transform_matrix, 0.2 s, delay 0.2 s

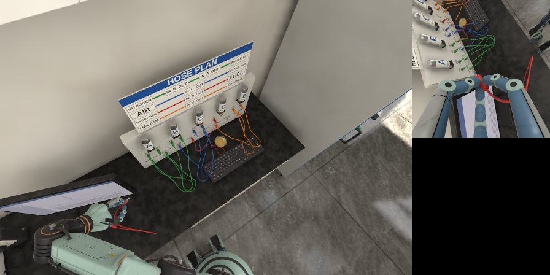R 429 174 430, 24 -54 -81, -36 73 -59, 9, tips 0 -11 144, 12 4 144, -12 4 144. Base. Camera 164 -47 1216, 39 -26 -89, -53 -85 1
matrix: -0.904 -0.355 0.238 0.429 -0.427 0.726 -0.539 0.174 0.019 -0.589 -0.808 0.430; gripper: 0.009; thumb: 0.000 -0.011 0.144; index: 0.012 0.004 0.144; middle: -0.012 0.004 0.144
base: 0.000 0.000 0.000

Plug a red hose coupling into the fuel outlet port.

matrix: -0.813 -0.504 0.292 0.445 -0.583 0.694 -0.423 0.126 0.011 -0.514 -0.858 0.516; gripper: 0.000; thumb: 0.000 -0.012 0.144; index: -0.004 0.003 0.136; middle: 0.005 0.002 0.135
